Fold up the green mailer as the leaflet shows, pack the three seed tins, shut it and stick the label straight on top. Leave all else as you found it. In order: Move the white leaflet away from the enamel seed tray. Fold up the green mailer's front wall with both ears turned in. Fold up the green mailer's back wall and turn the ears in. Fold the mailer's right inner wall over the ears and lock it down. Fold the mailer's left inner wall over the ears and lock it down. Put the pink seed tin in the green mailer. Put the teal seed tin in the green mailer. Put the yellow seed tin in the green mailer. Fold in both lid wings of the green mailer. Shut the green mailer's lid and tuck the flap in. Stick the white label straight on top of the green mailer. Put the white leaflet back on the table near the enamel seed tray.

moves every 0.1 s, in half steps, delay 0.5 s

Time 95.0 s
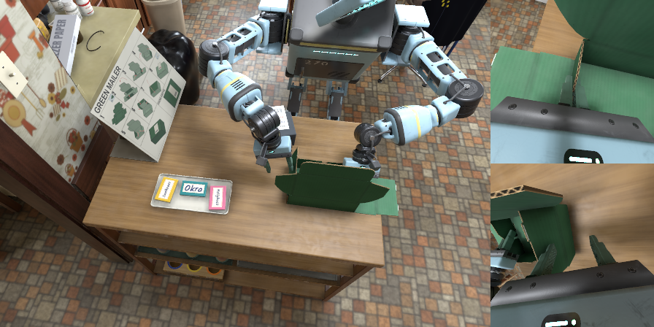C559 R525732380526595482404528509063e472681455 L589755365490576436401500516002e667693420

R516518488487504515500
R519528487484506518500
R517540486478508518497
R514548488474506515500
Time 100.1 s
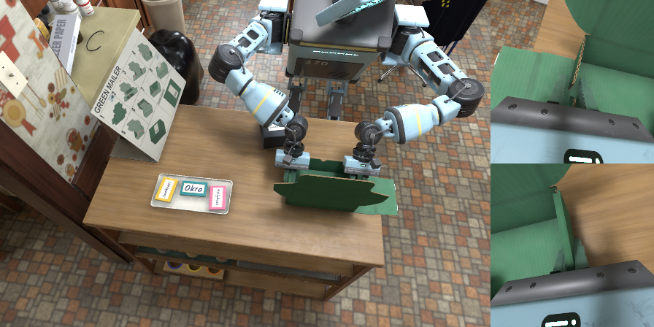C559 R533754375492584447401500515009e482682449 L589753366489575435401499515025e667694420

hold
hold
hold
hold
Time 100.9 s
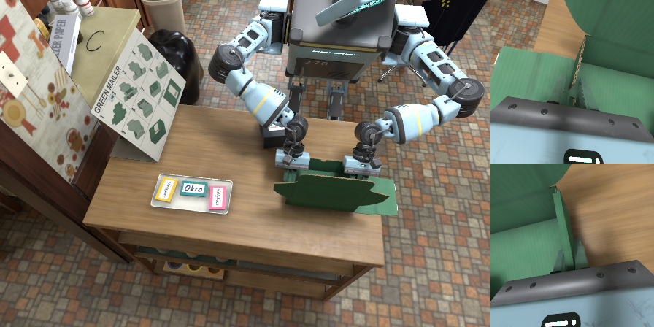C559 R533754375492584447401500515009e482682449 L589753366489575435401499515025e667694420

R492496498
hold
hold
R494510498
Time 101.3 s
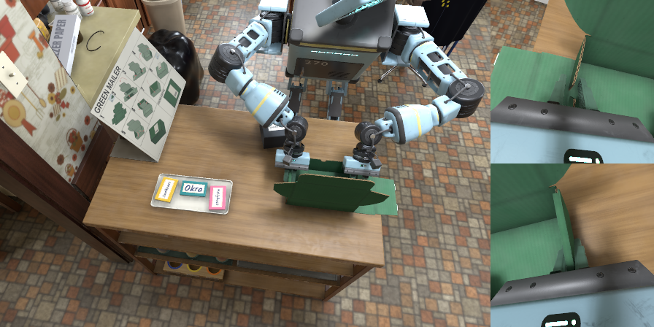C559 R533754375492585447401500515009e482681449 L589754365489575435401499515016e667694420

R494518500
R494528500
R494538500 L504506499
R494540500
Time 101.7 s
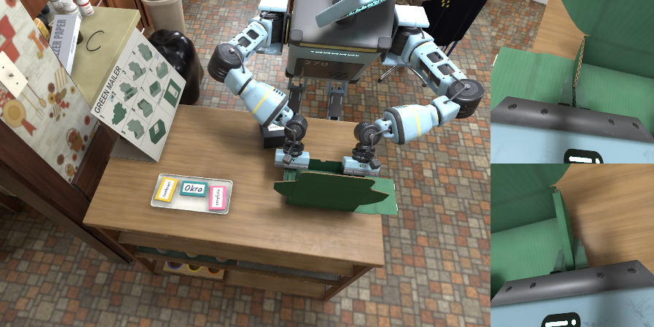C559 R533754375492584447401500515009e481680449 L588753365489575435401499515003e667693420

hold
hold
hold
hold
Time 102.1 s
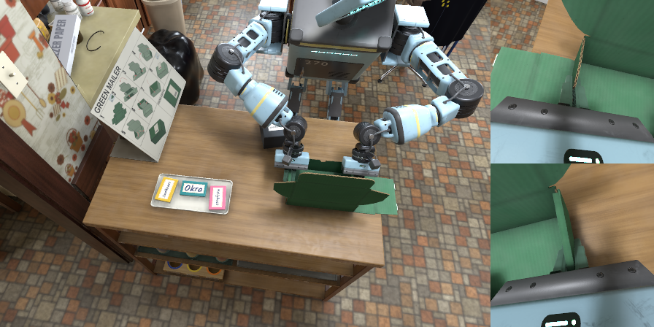C559 R533754375493585447401500514009e481681449 L589754365490576435401499514003e667693420

hold
hold
L499502497500500500500
hold
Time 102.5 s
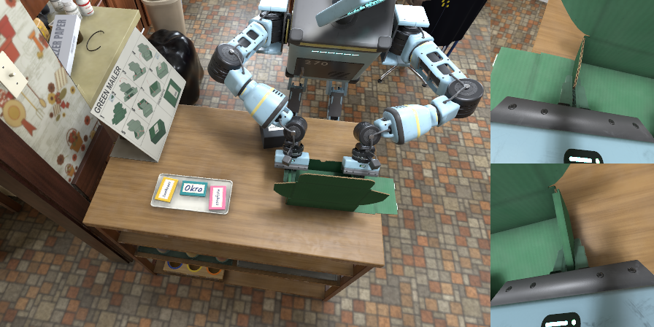C559 R533754374493585447401501514009e481681449 L589754365490576436401499514003e666693420

hold
hold
L499502497500500500500
hold
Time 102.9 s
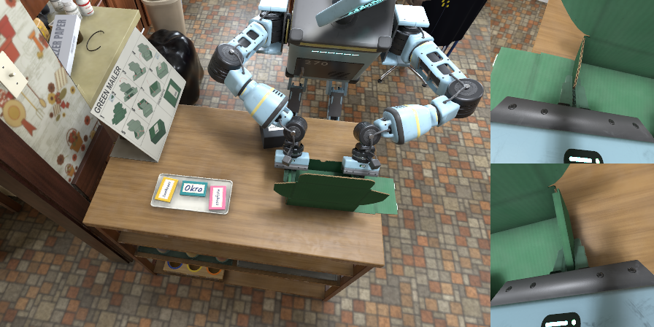C559 R533754375493585448401501514009e481681449 L589754365491576436401500514003e666693420

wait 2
R498518499495502503490 L499502497500500500522
R501500498 L500496500502502501500
R503496499 L505468518511502499500
R503496499495500503500 L513436538523502499500
L522422544534506504500
Re515500492 L535428536541510511500e554462523
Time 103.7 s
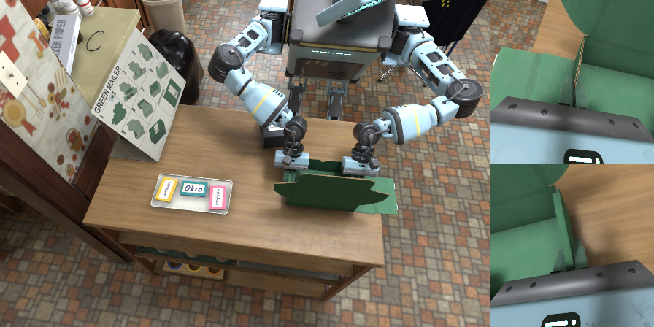C559 R533754375493585448401500514009e481681449 L589754365491576435401500513002e666693420

L556454515538510518500e567488527
Re503498499 L569470500537512524476e578508533
L576488490533514527500e575524534
L582500486530514530500e571536535
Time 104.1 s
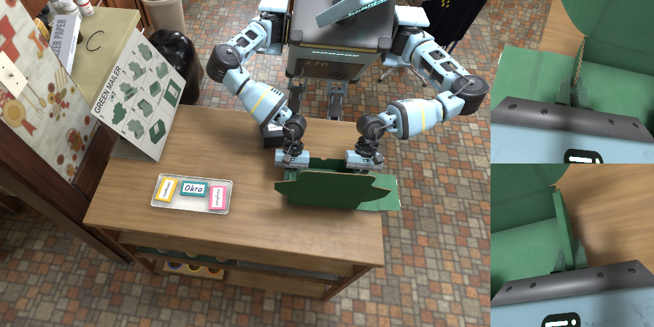C559 R533754375492584446401500514009e481681449 L591743371491583446401499515023e670687422

R498498499499500497500 L583510482528512532500e558538530
R498498499498500493500 L581522483527510529500
R498500499499500491500 L574536485523508526500
R500500500499500489500 L569548486522506524500
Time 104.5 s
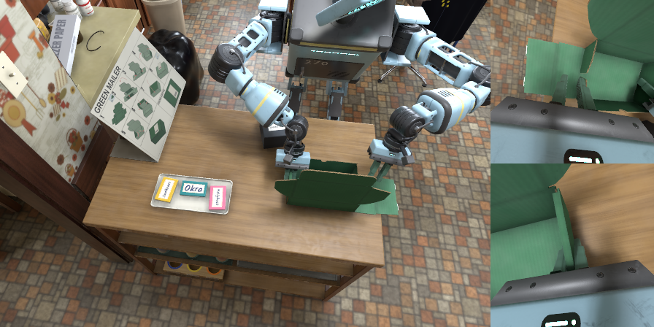C559 R533754374492584446401499514009e482681449 L603736372476592468404482519012e682686427

R500498500499500489500 L558564489517504520500
R500498500499500491500 L545570491514502517500
R500500500498500493500 L523546494
L507516498501500503500
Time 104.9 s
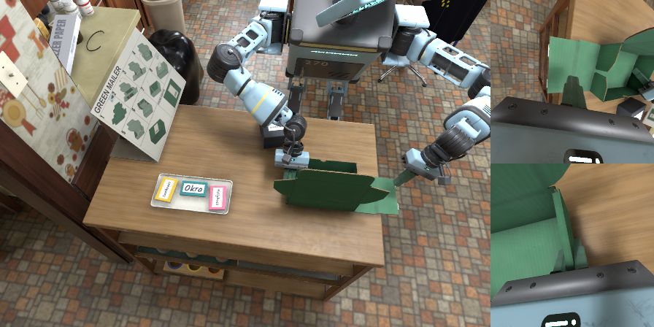C559 R533754374495584446401503515009e480682450 L623740368452587491413455520000e696696434

hold
L499500502500500500500
L498502499
L489512496502500507500
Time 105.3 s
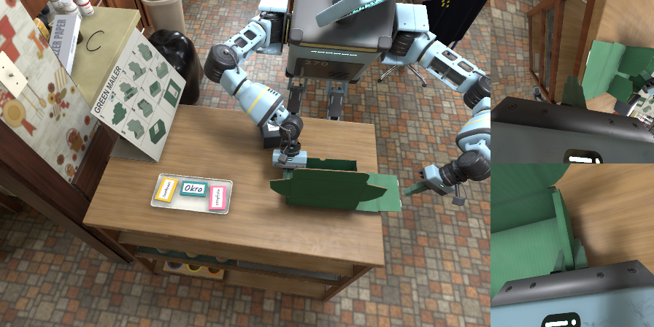C559 R533753374500583445402509514009e477683451 L632753366442581501420443516000e697705435

L474520496502502515500
L465518499502502521500
R500500500500500500500 L463506503503502524500e493518496
R502502501502498507500 L472490504
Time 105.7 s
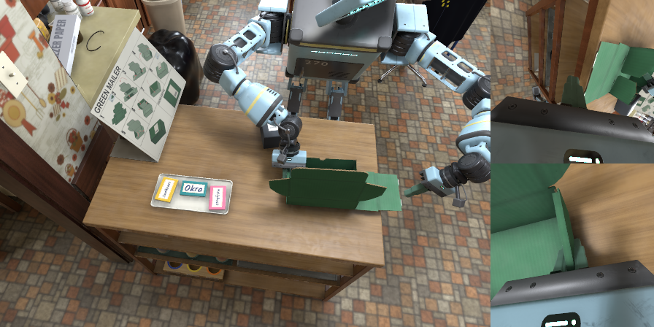C559 R533753374500583445402510515009e477683451 L632753366442581501420442516000e697705435

R502506501503498511500 L482476503501500504500
R504512501502500515500 L485460502499500502500
R504518501502500515500 L480450502500500500510
R504520501e518498491 L465438504500500494500
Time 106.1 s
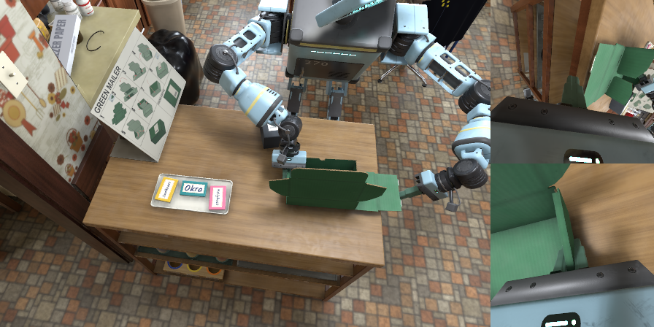C559 R533754374500583445402510515009e477683451 L625756366431572504429431516000e695709434

L454434507500500487527
L441444507496498478500
L437460508496496467516
L439474506495496463500e448444471
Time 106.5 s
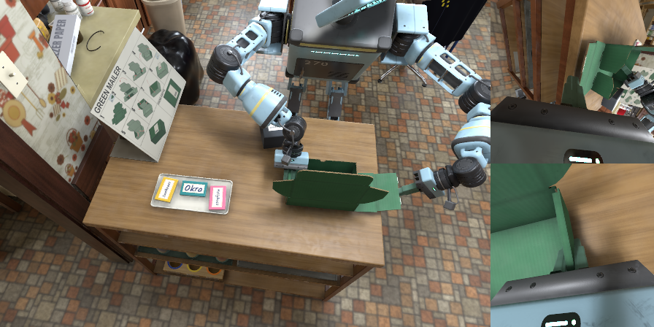C559 R533754374493585447401501514009e480682450 L622749367429570504431430516000e695708434

L446484506496498465516e445448475
L461494505494498471500
L474500502492498479500
L483502501491498482500
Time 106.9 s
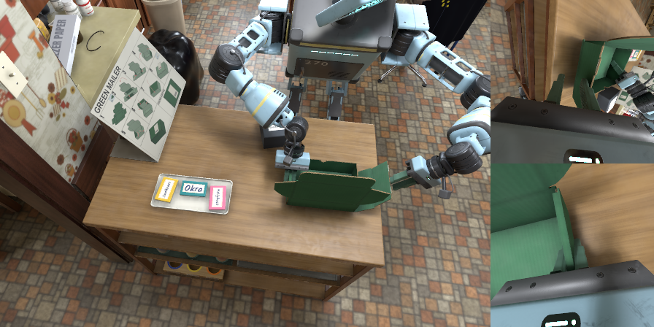C559 R533754374492585448401499514009e482681449 L610736368441581501420442516040e689698429

L484502499491498482508
L482504498488498484500
L482504497488498486500
L482506497488496486500
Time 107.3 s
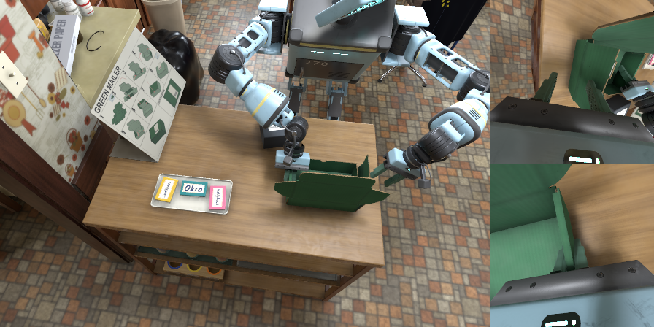C559 R533754374492585448401499514009e482681449 L602734369460592496409462517056e679689425

L480506496486496485500
L478510495485496487500
L480514496485496487500
L480516496485496487500
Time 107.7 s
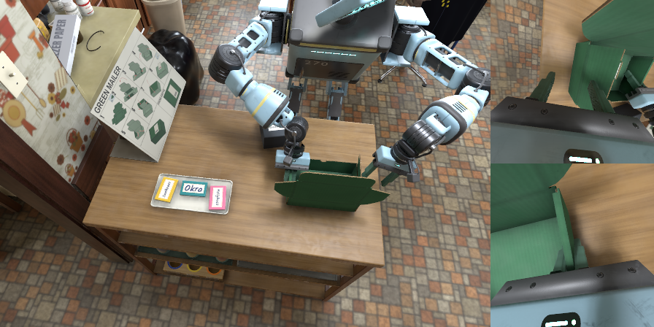C559 R533754374492585448401499514009e482681449 L598734369470595488406473518064e676686424

L481518494483496488500e476484497
R502516501494498505500 L479528493478494489500
L480538492474492488497
L484548491473494492500
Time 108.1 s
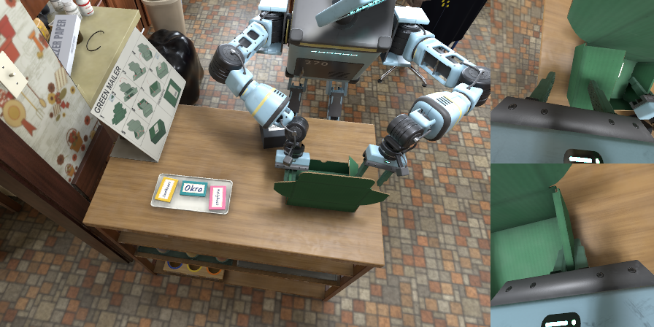C559 R533754375492585449401499515009e482681449 L594735369480595478403484518064e671683423

L490550493474496496492
L494552492481498500500
L499554491487500500493
L504544493492500500500
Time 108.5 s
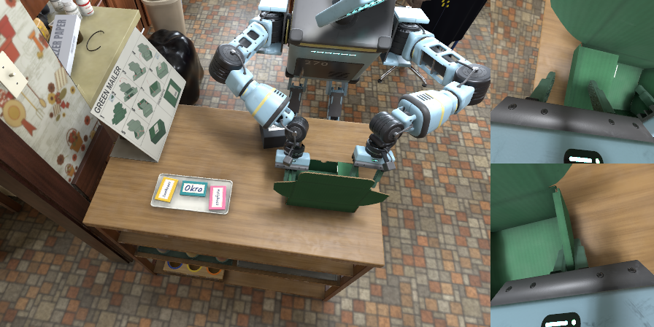C559 R533754375491585449401499515009e482681449 L590740368491592461401497515062e665681421

L506532495496500499479
L509518497
L514512496503498499475
L519510493503498499500e508498502
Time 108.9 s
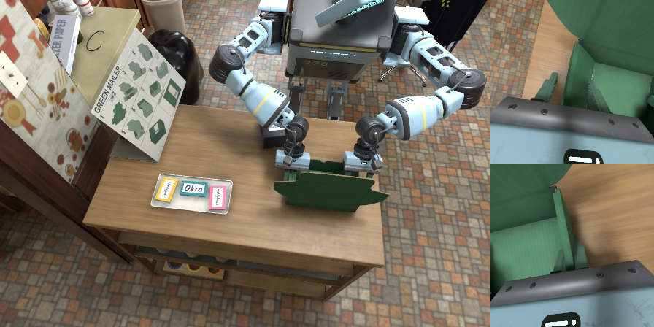C559 R533754375492585449401499515009e482681449 L588750367492585447401500514047e663685420

L521508494
L516510495
L514510496
hold
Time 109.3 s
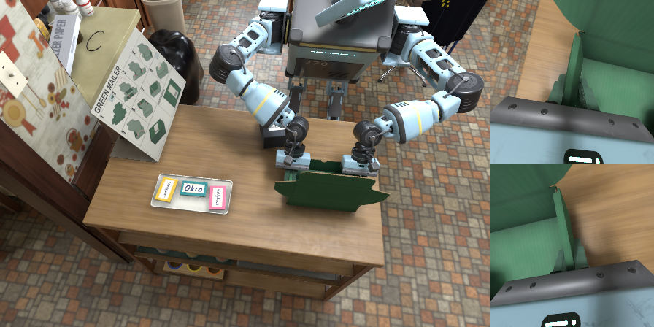C559 R534754375492585449401499514009e483681449 L588753367491584446401498514023e664687420

L512510495501498496497
hold
hold
hold
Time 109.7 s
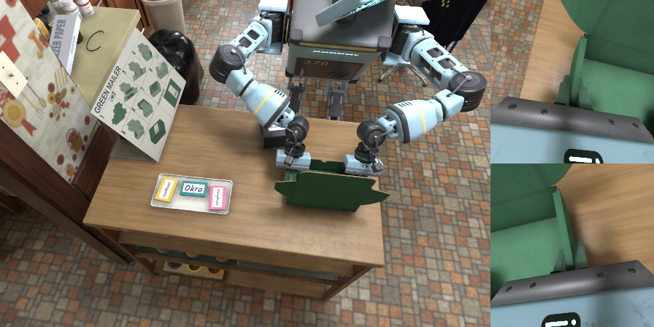C559 R534754375492586449401499514009e483681448 L589753367491584446401498515010e665686420

hold
L510522495
L510534495
L510550495
R497516497 L510560495
L510554495
hold
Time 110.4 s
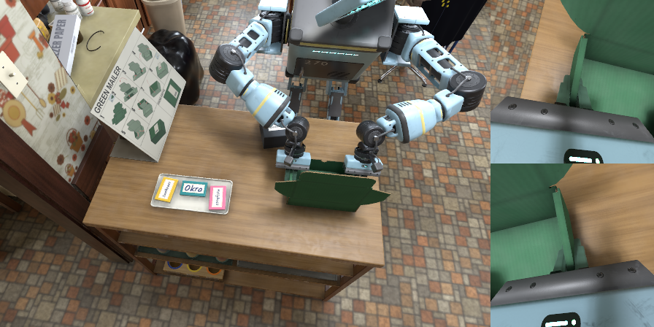C559 R534754375492586449401499514009e483681448 L590753367491584446401499514010e665686420

hold
hold
R495506496494498500517 L506522494501500498495
R496490499 L502504494e498492499
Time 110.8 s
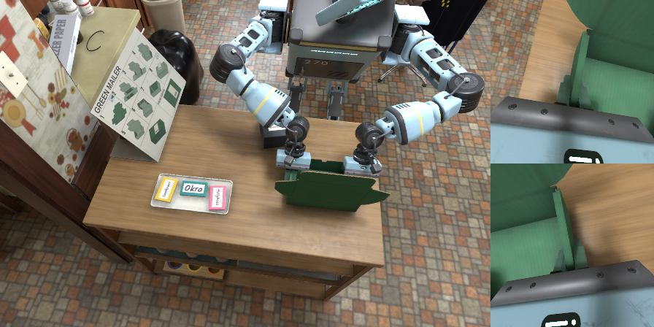C559 R534754375492586449401499514009e483681448 L590755367492584446401499514010e665688420

R500460515498500499500 L501500496
R502430534504500499500
R505412545509500499500e485444529 L500500500
R509420547511500499500
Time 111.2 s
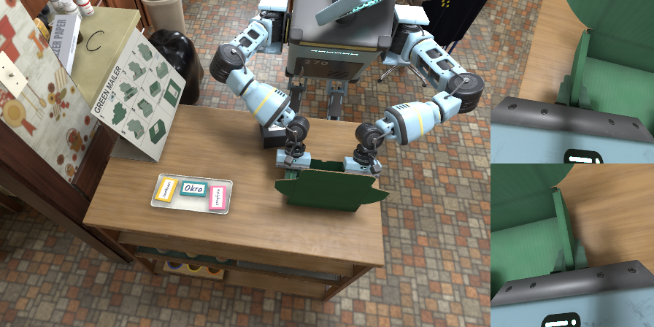C559 R534754375492585449401500514013e482681449 L590755367492584446401500514009e665688420

R516448536
R524478530 L502500501
R528490530500502500500 L512502510
R530490530 L523500522500502500500
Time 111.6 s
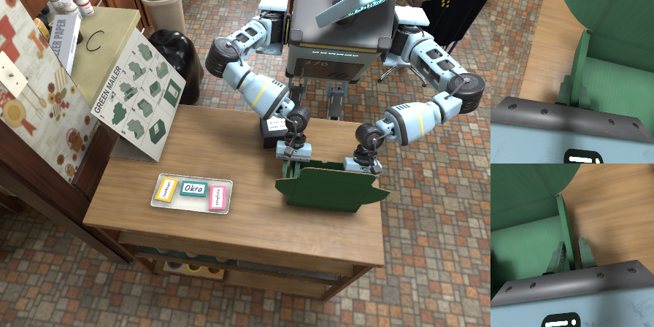C559 R534741381493587451401500514026e479674453 L590755367492584446401500514009e664687420

R530492530500502500500 L539500537
R531492528 L552502548500504500500
R531492528502502501500e520482498 L559502552500504500500e567492527
R530492530e520482498 L557502551500504500500
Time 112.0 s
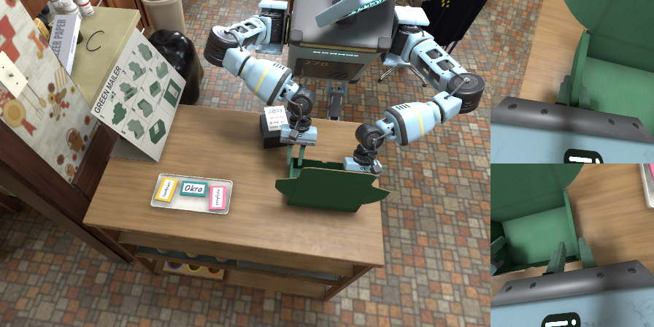C559 R539734389493588454401500515026e480668455 L591755367492584446401500514009e665687420

R528492530500502500500e517484499 L546502541
R528490530500502500500 L531502528500502500517
R528492530500502500500 L515502513
R527492527500502500500 L505504504
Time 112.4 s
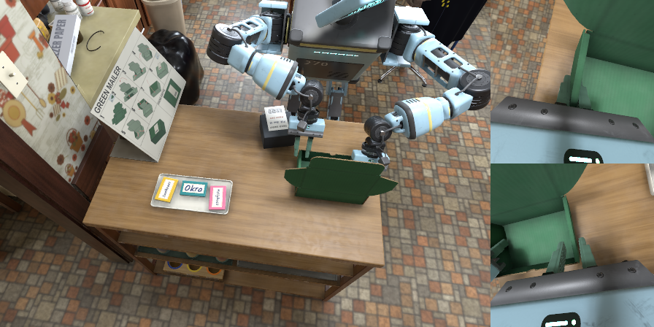C559 R544732394493588454401500516026e482667455 L599755375491584447401500516009e674687423

R516496515
hold
R500502500
hold
